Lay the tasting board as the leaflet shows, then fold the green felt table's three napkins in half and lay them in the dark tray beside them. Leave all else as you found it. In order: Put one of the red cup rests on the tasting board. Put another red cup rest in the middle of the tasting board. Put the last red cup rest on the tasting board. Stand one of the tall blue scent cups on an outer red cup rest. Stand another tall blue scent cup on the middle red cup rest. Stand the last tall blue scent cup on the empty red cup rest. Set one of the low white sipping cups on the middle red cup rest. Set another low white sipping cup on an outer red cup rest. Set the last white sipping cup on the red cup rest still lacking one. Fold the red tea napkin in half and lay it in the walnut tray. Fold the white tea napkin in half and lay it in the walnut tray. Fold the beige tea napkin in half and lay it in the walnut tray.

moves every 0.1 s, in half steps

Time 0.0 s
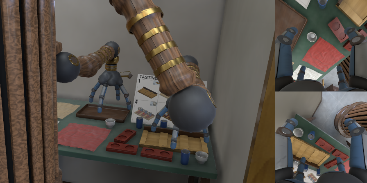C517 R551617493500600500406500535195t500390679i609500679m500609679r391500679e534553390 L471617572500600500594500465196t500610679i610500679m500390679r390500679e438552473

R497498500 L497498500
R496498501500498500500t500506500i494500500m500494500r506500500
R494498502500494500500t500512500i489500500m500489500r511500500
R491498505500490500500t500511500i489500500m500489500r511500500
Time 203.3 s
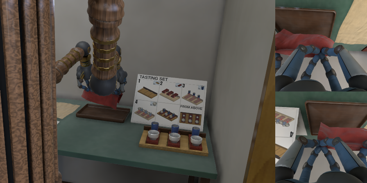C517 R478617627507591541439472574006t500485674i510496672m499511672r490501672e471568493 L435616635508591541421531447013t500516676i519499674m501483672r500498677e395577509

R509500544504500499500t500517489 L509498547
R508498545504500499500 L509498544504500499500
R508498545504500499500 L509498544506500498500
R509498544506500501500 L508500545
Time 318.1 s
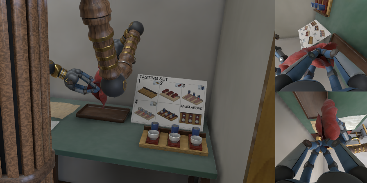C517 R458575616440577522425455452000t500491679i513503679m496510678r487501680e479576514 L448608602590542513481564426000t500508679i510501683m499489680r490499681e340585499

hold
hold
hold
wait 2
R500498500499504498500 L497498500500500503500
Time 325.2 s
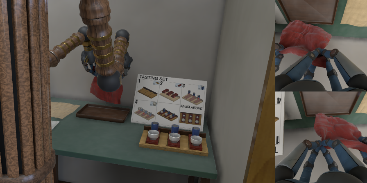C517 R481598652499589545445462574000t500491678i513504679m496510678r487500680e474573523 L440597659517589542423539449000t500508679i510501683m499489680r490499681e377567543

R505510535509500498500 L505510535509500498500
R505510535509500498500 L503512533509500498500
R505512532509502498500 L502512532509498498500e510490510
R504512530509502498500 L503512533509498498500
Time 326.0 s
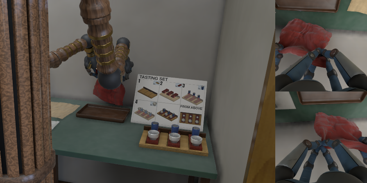C517 R483606665500585553445456571000t500491678i513504679m496510678r487500680e474571526 L442606673518585550424544452000t500508679i510501683m499489680r490499681e379564547

R496534488 L494536487
R492530478 L492530478
R492524468497500500500 L492524471497500500500
R492518465493500501500 L492518465493500501500
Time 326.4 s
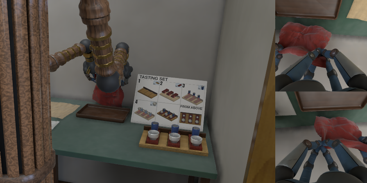C517 R482612660500585552445457571000t500491678i513504679m496510678r487500680e473573522 L441613668518585549424543452000t500508679i510501683m499489680r490499681e377567544

R492516465491500502500 L492514465491500502500
R492514465491500502500 L492514465491502502500
R492512465491500502500 L491514463493502501500
R490512462491500502500 L492512461493500501500
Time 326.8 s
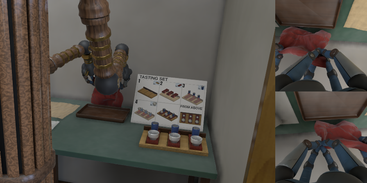C517 R481616653499589546445461574000t500491678i513504679m496510678r487500680e472575518 L440616660517588544423540450000t500508679i510501683m499489680r490499681e375569540

R490512462493498501500 L492512461491500502500
R493512462493498501500 L491514463491502502500
R491514463490500500500 L490516465491502502500
R491516463488500502500 L491514466488502502500
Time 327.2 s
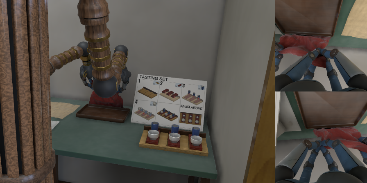C517 R479620644498591541445465576000t500491678i513504679m496510678r487500680e471577514 L438620652516591538422535448000t500508679i510501683m499489680r490499681e373571537

R491514466488498502500 L492514465488502502500
R492514465487498503500 L492516465488500502500
R491514463487498503500 L491516463487500503500
R492516465487500503500 L492514465487502503500
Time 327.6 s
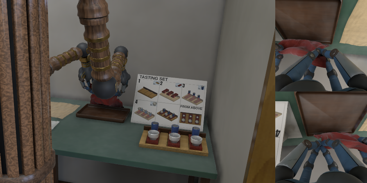C517 R478623637496595532445471578000t500491678i513504679m496510678r487500681e470578512 L437623644515594529421529446000t500508679i510501683m499489680r490499681e372572535

R492516465487500503500 L492516465487502503500
R492516465487498503500 L492516465487502503500
R492516465488498502500 L492516465487502503500
R491516466488498502500 L492518465487502503500
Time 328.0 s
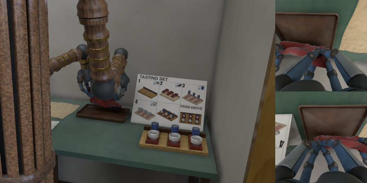C517 R477627629494597524444477580000t500491678i513504679m496510678r487500681e470578510 L436627637513597520420523444000t500508679i510501683m499489680r490499681e372573534

R491516466486498501500 L490518465488500502500
R492518465486500501500 L491518466488500502500
R491520466487500503500 L491520466487502503500
R492520468487498503500 L492518468486502501500
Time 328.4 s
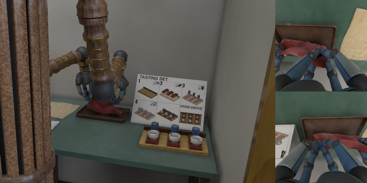C517 R475632622492599514444484581000t500491678i513504679m496510678r487500681e469579509 L434632629512599511419516443000t500508679i510501683m499489680r490499681e371574533

R493516469488498502500 L495516471488502502500
R494512474491498502500 L494514477491502502500
R495510481493500501500 L495510481493500501500
R496506488493500501500 L494506487493500501500
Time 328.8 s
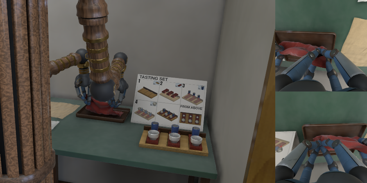C517 R475635617491599508444489582000t500491678i513504679m496510678r487500681e469579508 L433635624511599504419512443000t500508679i510501683m499489680r490499681e371574532

L497502493
R497498497
hold
hold
R498500501 L498500501
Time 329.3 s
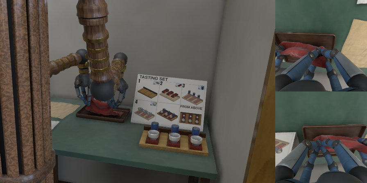C517 R475635616491599506444490582000t500491678i513504679m496510678r487500681e469579508 L433635624511599503419511443000t500508679i510501683m499489680r490499681e371574533

R499502506498500501500 L499502506497500500500
R502504512494500502500 L500504510496500501500
R503506513493498501500 L501504514493500501500
R504508517493498501500 L501508517491500502500
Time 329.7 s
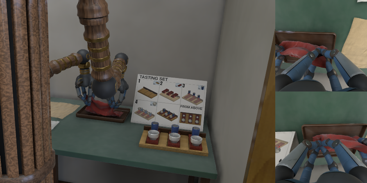C517 R475637618490599503443492582000t500491678i513504679m496510678r487500681e471577513 L434637626510599500419508443000t500508679i510501683m499489680r490499681e373572536

R505510519491498502500 L501508520491500502500
R505510519490500503500 L499512518491502502500
R502510519491500502500 L501512517490502500500
R502512519491498502500 L502512519492500499500
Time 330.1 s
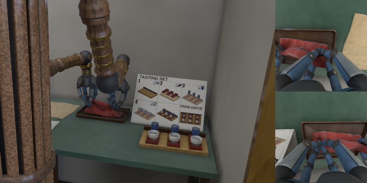C517 R476639623489599496443497582000t500492678i513504679m495510678r487500681e473574521 L434640630509599492418503443000t500508679i510501683m499488680r490499681e377567544

R504512517493498501500 L501512517493500501500
R503514516496500501500 L500514516494500502500
R501516514496500501500 L501514514496500501500
R501516514496500501500 L502516512497502500500
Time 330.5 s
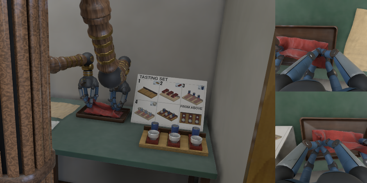C517 R477643627488599491442500581000t500492678i513504679m495510678r487500681e475569529 L435643634508599487418499443000t500508679i510501683m499488680r490499681e380561551

R500516513496500501500 L502516512497502500500
R500514510496500501500 L499514511496500501500
R501512507 L498512510
R499508506 L499508506
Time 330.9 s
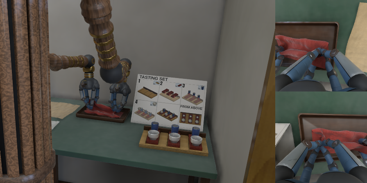C517 R478647629487598487442503581000t500492678i513504679m495510678r487500681e475566534 L435647637508598484418497443000t500508679i510501683m499488680r490499681e381556557

R498504504500500500500 L500504503500500500500
R498500501
hold
hold
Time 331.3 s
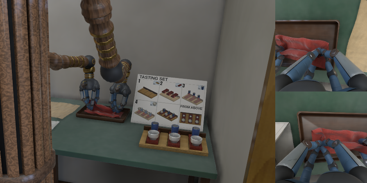C517 R478648630487598487442503581000t500492678i513504679m495510678r487500681e475565535 L435648638507598484418497443000t500508679i510501683m499488680r490499681e382555558

hold
R499498498500500497500
R499500498502500496500 L497498497
R496502498506500495500
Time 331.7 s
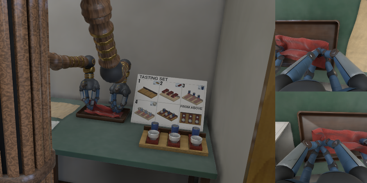C517 R478648630489599488442503581000t500492678i513504679m495510678r487500681e475565535 L435648638507598484418497443000t500508679i510501683m499488680r490499681e382555558

R496502498508500494500
R497504497508500491500
R499506498510500487500
R497508500510500490500
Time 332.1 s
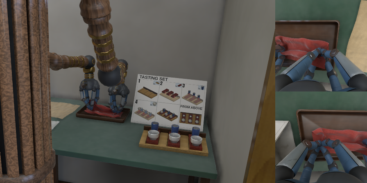C517 R478649630496600495442502582000t500491678i513504679m495510678r487500681e474569530 L435648637507598484418497443000t500508679i510501683m499488680r490499681e382555558

R497506500508500491500
R499502498507500492500
R499504498
R499502498503500497500
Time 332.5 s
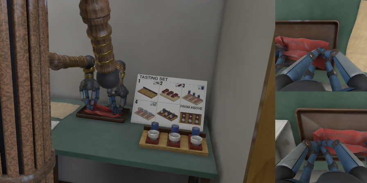C517 R478650631500600499442501582000t500491678i513504679m495510678r487500681e472571527 L435648637508598484418497443000t500508679i510501683m499488680r490499681e382555558

hold
hold
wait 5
R499502498
hold
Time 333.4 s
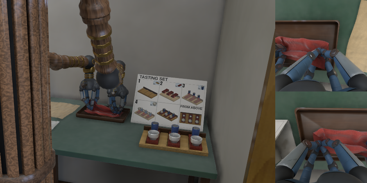C517 R478650631500600500442500582000t500491678i513504679m495510678r487500681e472571527 L435648637508598484418497443000t500508679i510501683m499488680r490499681e382555558

hold
R497500497
Rt500525482i464496471m504466473r541500468
Rt500509491i481496484m504483485r522500483
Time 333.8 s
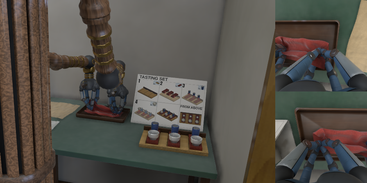C517 R478650631500600500442500582000t500491678i513504679m495510678r487500681e472571526 L435648637507598484418497443000t500508679i510501683m499488680r490499681e382555558

Rt500483500i508496496m504512498r490500497
Rt500474501i524496500m504525501r479500498
Rt500475502i527497503m504532505r475501500
Rt500483501m502523504r481501501
